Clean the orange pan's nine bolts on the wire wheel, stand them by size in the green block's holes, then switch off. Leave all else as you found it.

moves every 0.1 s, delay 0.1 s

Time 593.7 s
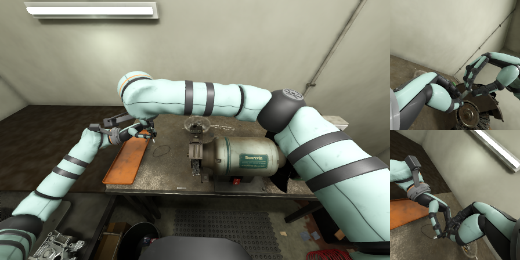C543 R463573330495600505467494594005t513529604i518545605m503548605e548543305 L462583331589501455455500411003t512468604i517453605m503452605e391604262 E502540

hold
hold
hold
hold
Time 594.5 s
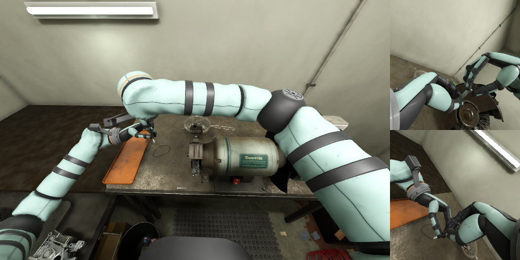C543 R463573330495600505467494594005t513529604i518545605m503548605e548543305 L462583331589501455455500411003t512468604i517453605m503452605e391604262 E502540

hold
hold
hold
hold
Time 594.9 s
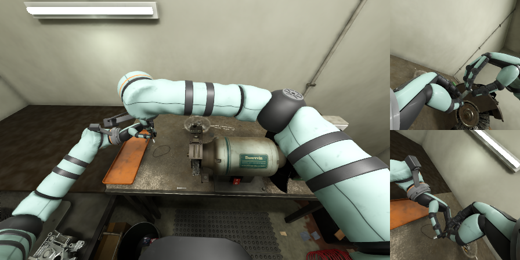C543 R463573330495600505467494594005t513529604i518545605m503548605e548543305 L462583331589501455455500411003t512468604i517453605m503452605e391604262 E502540

hold
hold
hold
hold
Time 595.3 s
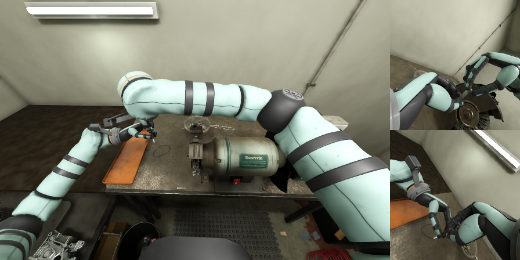C543 R463573330495600505467494594005t513529604i518545605m503548605e548543305 L462583331589501455455500411003t512468604i517453605m503452605e391604262 E502540

hold
Lt502488496
Rt500511496m501493496
hold
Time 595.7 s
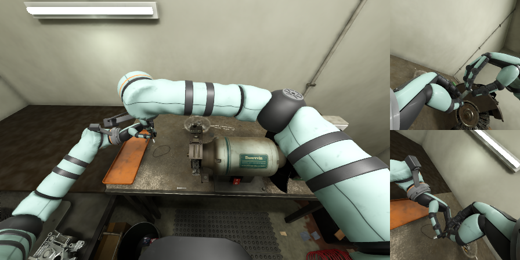C543 R463573330495600505467494594005t513529604i518545605m503548605e548543305 L462583331589501455455500411003t513468604i517453605m503452605e391604262 E502540

hold
hold
hold
hold
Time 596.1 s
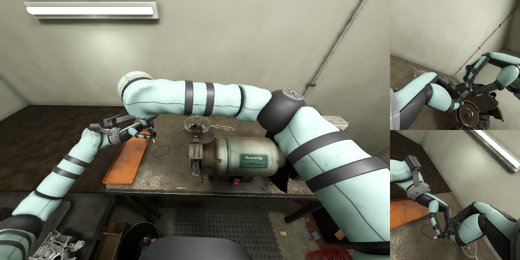C543 R463573330495600505467494594005t513529604i518545605m503548605e548543305 L462583331589501455455500411003t513468604i518453605m503452605e391604262 E502540

hold
hold
hold
hold
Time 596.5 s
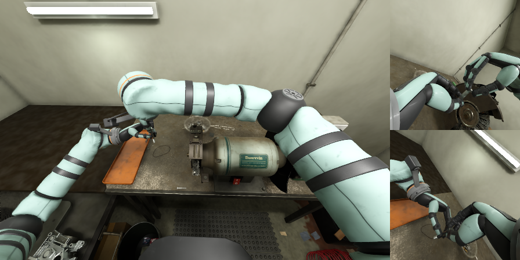C543 R463573330495600505467494594005t513529604i518545605m503548605e548543305 L462583331589501455455500411003t513468604i518453605m503452605e391604262 E502540

hold
hold
hold
hold
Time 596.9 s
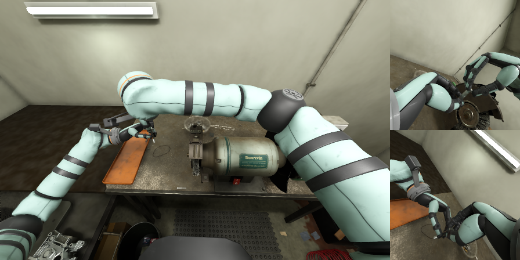C543 R463573330495600505467494594005t513529604i518545605m503548605e548543305 L462583331589501455455500411003t513468604i518453605m503452605e391604262 E502540

hold
hold
hold
hold
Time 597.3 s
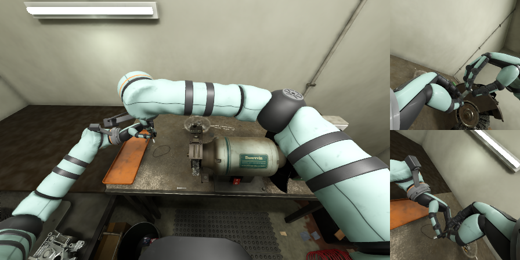C543 R463573330495600505467494594005t513529604i518545605m503548605e548543305 L462583331589501455455500411003t513468604i518453605m503452605e391604262 E502540

hold
hold
hold
hold
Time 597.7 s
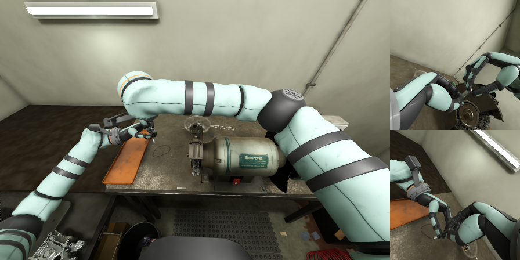C543 R463573330495600505467494594005t513529604i518545605m503548605e548543305 L462583331589501455455500411003t513468604i518453605m503452605e391604262 E502540

hold
hold
hold
hold
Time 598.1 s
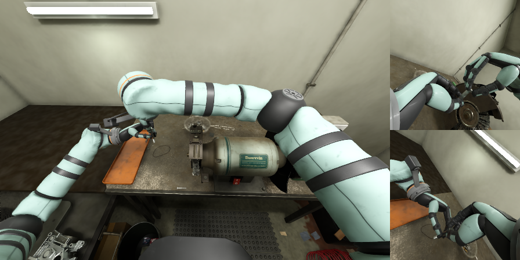C543 R463573330495600505467494594005t513529604i518545605m503548605e548543305 L462583331589501455455500411003t513468604i518453605m503452605e391604262 E502540

hold
hold
hold
hold
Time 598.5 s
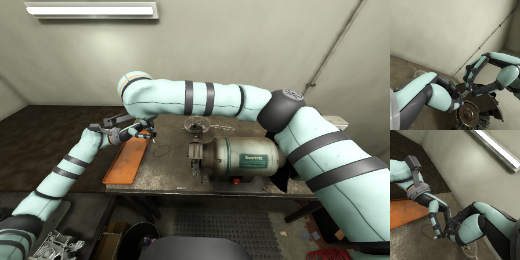C543 R463573330495600505467494594005t513529604i518545605m503548605e548543305 L462583331589501455455500411003t513468604i518453605m503452605e391604262 E502540

hold
hold
hold
hold
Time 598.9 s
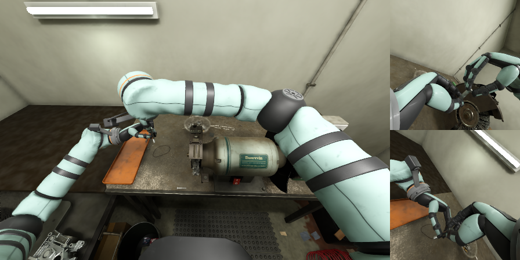C543 R463573330495600505467494594005t513529604i518545605m503548605e548543305 L462583331589501455455500411003t513468604i518453605m503452605e391604262 E502540

hold
hold
hold
hold
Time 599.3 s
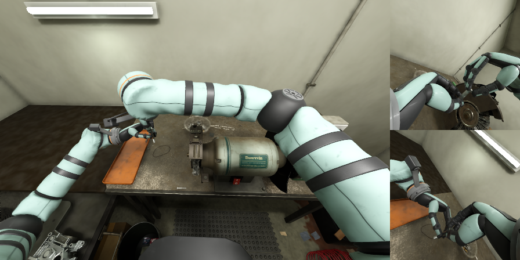C543 R463573330495600505467494594005t513529604i518545605m503548605e548543305 L462583331589501455455500411003t513468604i518453605m503452605e391604262 E502540

hold
hold
hold
hold
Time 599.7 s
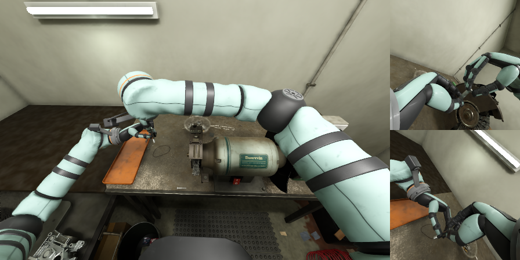C543 R463573330495600505467494594005t513529604i518545605m503548605e548543305 L462583331589501455455500411003t513468604i518453605m503452605e391604262 E502540

hold
hold
hold
hold
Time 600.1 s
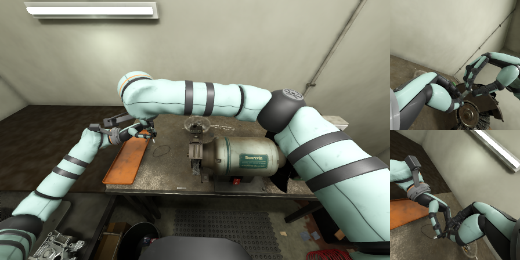C543 R463573330495600505467494594005t513529604i518545605m503548605e548543305 L462583331589501455455500411003t513468604i518453605m503452605e391604262 E502540

hold
hold
hold
hold
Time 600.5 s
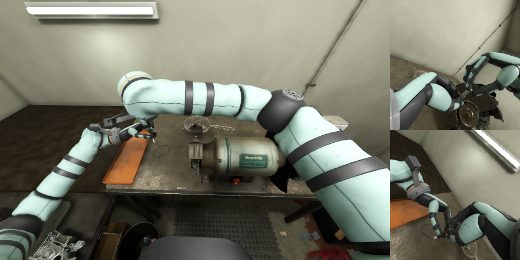C543 R463573330495600505467494594005t513529604i518545605m503548605e548543305 L462583331589501455455500411003t513468604i518453605m503452605e391604262 E502540

hold
hold
Rt500506499i499497499m501496499
Rt500499500i500499500m500499500
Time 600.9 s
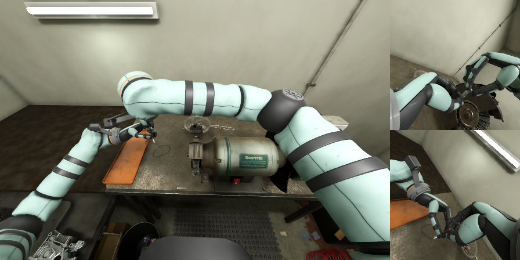C543 R463573330495600505467494594005t513529604i518545605m503548605e548543305 L462583331589501455455500411003t513468604i518453605m503452605e391604262 E502540

Ri500501500m500501500
Rt500499500i500502500m500502500
Rt500499500i500503500
Rt500498500i500503500m500503500
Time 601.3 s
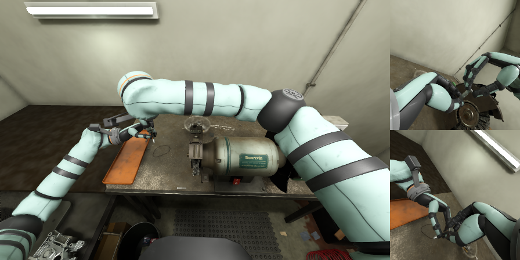C543 R463573330495600505467494594009t513526604i518546605m503549605e548543305 L462583331589501455455500411003t513468604i517453605m503452605e391604262 E502540

Rt500497500i500504500m500503500
Rt500498500
Rt500500499
Rt500501500i500504500m500502500
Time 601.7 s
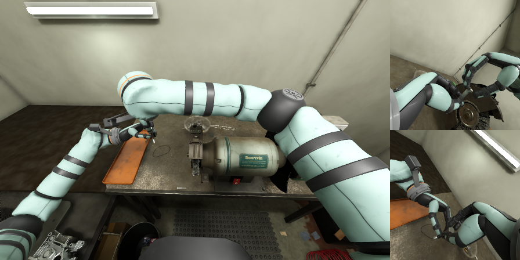C543 R463573330495600505467494594015t513524604i518550605m503553606e548543305 L462583331589501455455500411003t513468604i517453605m503452605e391604262 E502540

hold
R501502499t500500501i500503500
hold
R502502499t500499500m501500500
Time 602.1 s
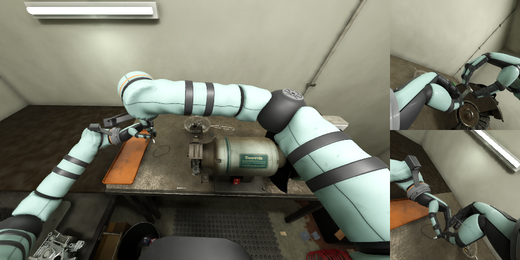C543 R463573330495600505467494594017t513525604i518554605m503554606e548543305 L462583331589501455455500411003t513468604i517453605m503452605e391604262 E502540

hold
hold
hold
hold
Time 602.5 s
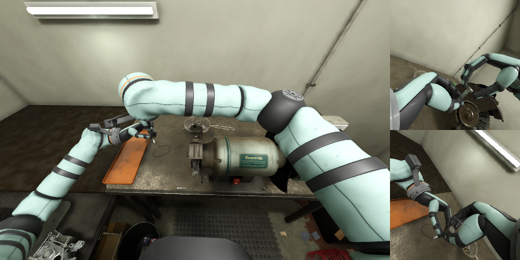C543 R463574330495600505467494594018t513524604i518554605m504555606e548543305 L462583331589501455455500411003t513468604i517453605m503452605e391604262 E502540

Ri500499500m500499500
Rt500504501i500495500m500494500
hold
Rt500504500i500494500m500494500
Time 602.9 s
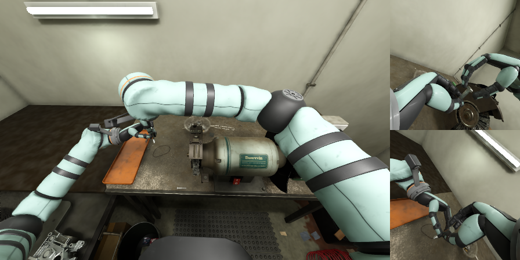C543 R463574330495600505467494594016t513524604i518553606m504553606e548543305 L462583331589501455455500411003t513468604i517453605m503452605e391604262 E502540

Rt500506500i500494500m500494500
Rt500502500i500494500m500499500
Rt500504499i500498499m500498499
Rt501510497i499496498m500496498
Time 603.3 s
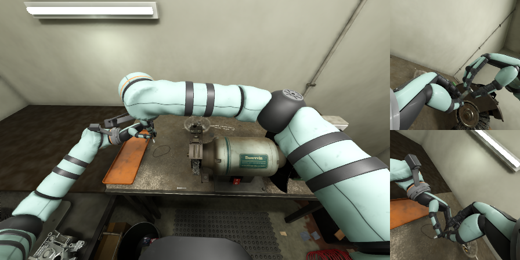C543 R463574330495600505467494594008t513527605i518547606m504548607e548543305 L462583331589501455455500411003t513469604i517453605m503452605e391604261 E502540

R501501499t501514495i499494497m500494497
Rt501511496i499495497m500495497
hold
Rt501509497
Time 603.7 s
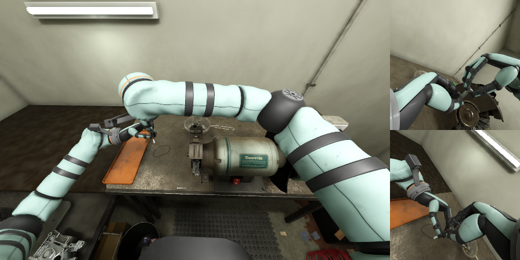C543 R463574330495600505467494594006t513529605i518547605m503549606e548543305 L462583331589501455455500411003t513468604i517453605m503452605e391604262 E502540

hold
hold
hold
hold
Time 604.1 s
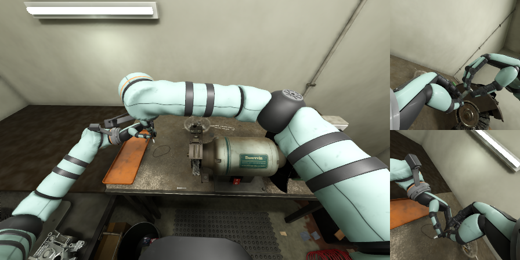C543 R463574330495600505467494594006t513529604i518547605m503549605e548543305 L462583331589501455455500411003t513468604i518453605m503452605e391604262 E502540

R501500499
hold
hold
hold
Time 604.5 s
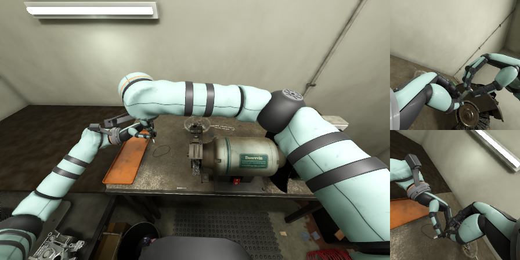C543 R463574330495600505467494594006t513529604i518547605m503549605e548543305 L462583331589501455455500411003t513468604i518453605m503452605e391604262 E502540

hold
hold
hold
hold
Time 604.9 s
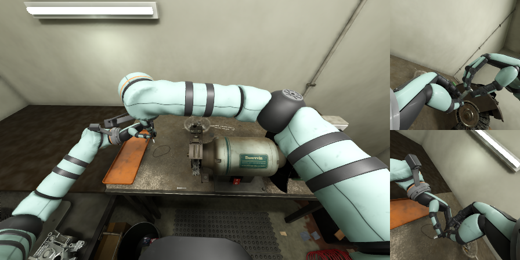C543 R463574330495600505467494594006t513529604i518547605m503549605e548543305 L462583331589501455455500411003t513468604i518453605m503452605e391604262 E502540

hold
hold
hold
Rt500509497i500495499 Lt500489496
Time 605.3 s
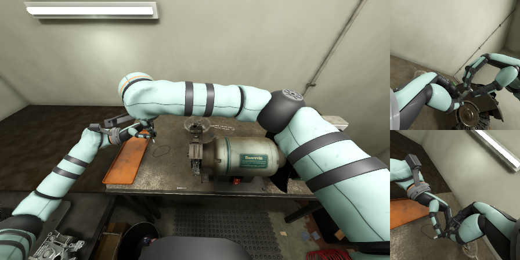C543 R463574330495600505467494594006t513529604i518547605m503549605e548543305 L462583331589501455455500411003t513468604i518453605m503452605e391604262 E502540

hold
hold
hold
hold
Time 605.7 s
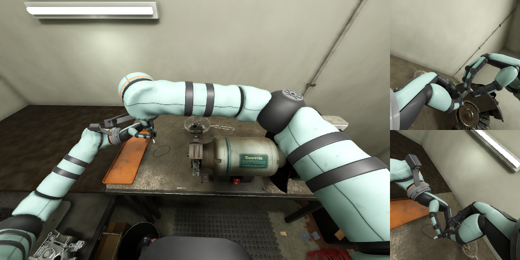C543 R463574330495600505467494594006t513529604i518547605m503549605e548543305 L462583331589501455455500411003t513469604i518453605m503452605e391604262 E502540

hold
hold
hold
hold
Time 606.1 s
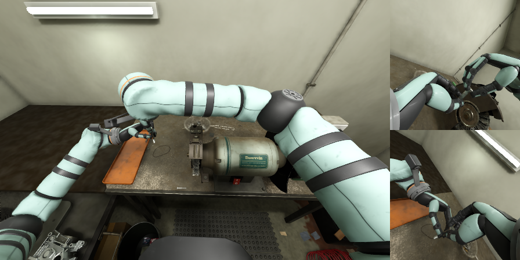C543 R463574330495600505467494594006t513529604i518547605m503549605e548543305 L462583331589501455455500411003t513469604i518453605m503452605e391604262 E502540

hold
hold
hold
hold
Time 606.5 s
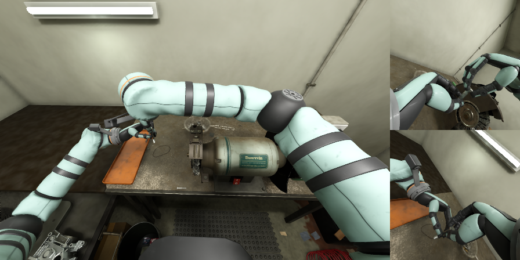C543 R463574330495600505467494594006t513529604i518547605m503549605e548543305 L462583331589501455455500411003t513469604i518453605m503452605e391604262 E502540

hold
hold
hold
hold
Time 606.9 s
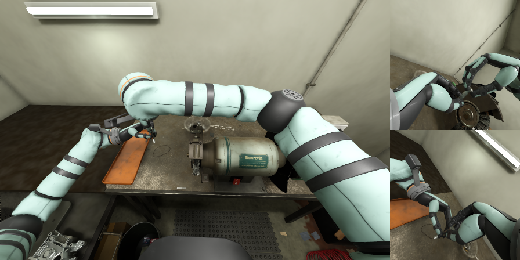C543 R463574330495600505467494594006t513529604i518547605m503549605e548543305 L462583331589501455455500411003t513469604i518453605m503452605e391604262 E502540

hold
hold
hold
hold
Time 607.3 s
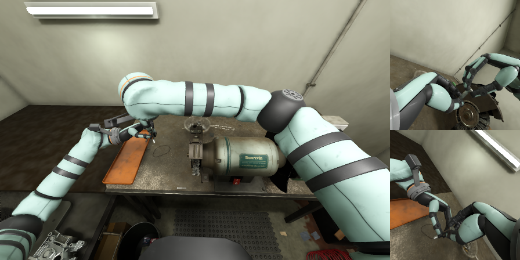C543 R463574330495600505467494594006t513529604i518547605m503549605e548543305 L462583331589501455455500411003t513469604i518453605m503452605e391604262 E502540

hold
hold
hold
hold
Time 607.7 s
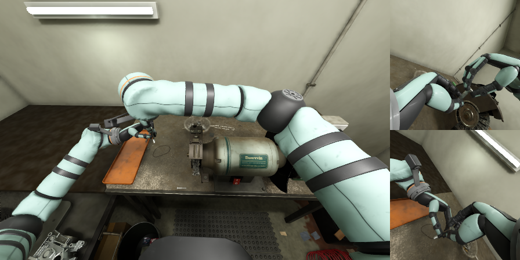C543 R463574330495600505467494594006t513529604i518547605m503549605e548543305 L462583331589501455455500411003t513469604i518453605m503452605e391604262 E502540

hold
hold
hold
hold
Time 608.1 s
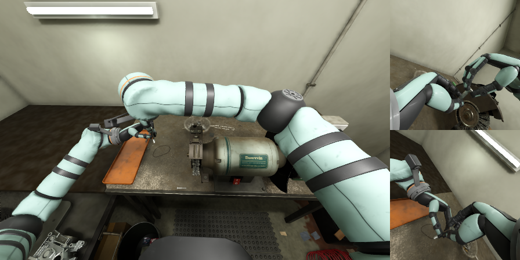C543 R463574330495600505467494594006t513529604i518547605m503549605e548543305 L462583331589501455455500411003t513469604i518453605m503452605e391604262 E502540

hold
hold
hold
hold
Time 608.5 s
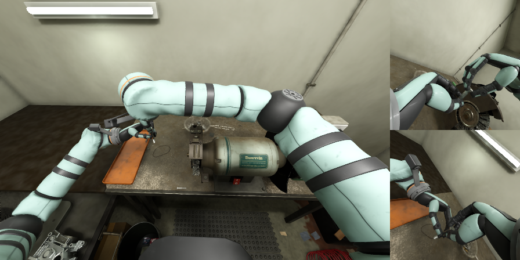C543 R463574330495600505467494594006t513529604i518547605m503549605e548543305 L462583331589501455455500411003t513469604i518453605m503452605e391604262 E502540

hold
hold
hold
hold
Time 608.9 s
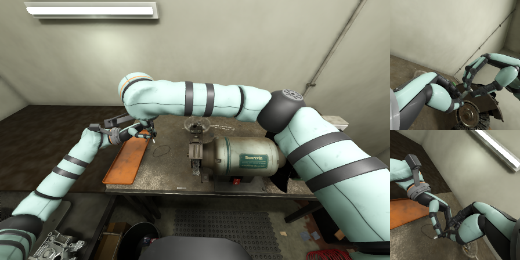C543 R463574330495600505467494594006t513529604i518547605m503549605e548543305 L462583331589501455455500411003t513469604i518453605m503452605e391604262 E502540

hold
hold
hold
hold
